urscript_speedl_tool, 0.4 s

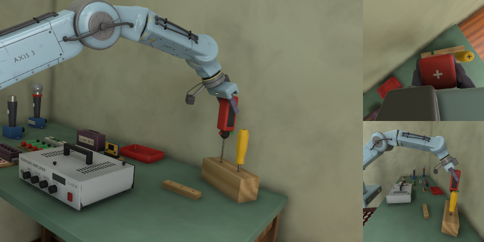R 151 107 923, 52 81 28, 48 0 -88, 41. Base. Camera 352, 2 18 98, 100 -10 0

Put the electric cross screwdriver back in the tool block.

speedl(in_tool([-0.023, 0.000, 0.034, 0.00, 0.00, 0.00]), a=5)
rq_move(142)
set_base([0.000, 0.000, 0.000])
